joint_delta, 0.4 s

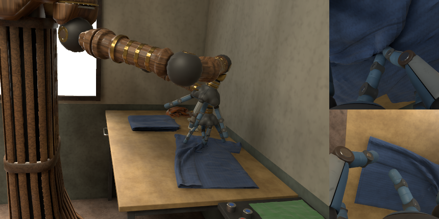R joints 48 82 -94 104 98 -99 3, 579 -216 1079, -35 1 -94, 54 82 -19, 35, tips 0 -28 179, 146 0 157, 0 27 179, -146 0 157. L joints 28 68 -100 60 75 -71 -53, 806 196 833, 0 0 -100, 0 100 0, 0, tips 0 10 182, 121 0 175, 0 -8 183, -122 0 175. Torso joints 455. Base. Camera 141 -1437 1484, 23 94 -26, 97 -22 7

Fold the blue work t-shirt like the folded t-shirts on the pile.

R500500500500500500500499t500500500i500500500m500500500r500500500 L517524493543512486522501t500462472i500500500m500555456r500500500 B500500500
